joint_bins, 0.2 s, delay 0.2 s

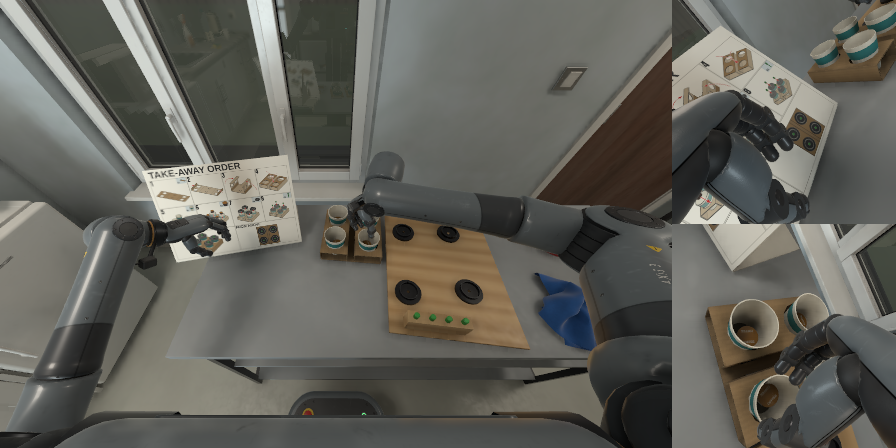R joints 63 53 -70 109 63 -72 38, 551 -82 150, -24 -23 -94, 80 50 -33, 46, tips 17 16 123, 26 78 125, 6 78 125, -13 40 66. L joints -5 37 14 114 72 -72 -32, 508 342 134, 13 -21 -97, -77 60 -23, 44, tips 17 -17 124, 26 -77 124, 6 -77 124, -15 -77 121. Torso joints 741. Base. Head 0 49. Camera 129 0 653, 66 0 -75, 0 -100 0

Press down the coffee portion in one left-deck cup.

143 112 121 111 148 107 124 121 128 128 128 128 128 128 128 128 128 128 128 128 128 128 128 128 128 128 128 116 128 128 128 128 128 128 128 128 128 128 128 128 128 128 128 128 128 128
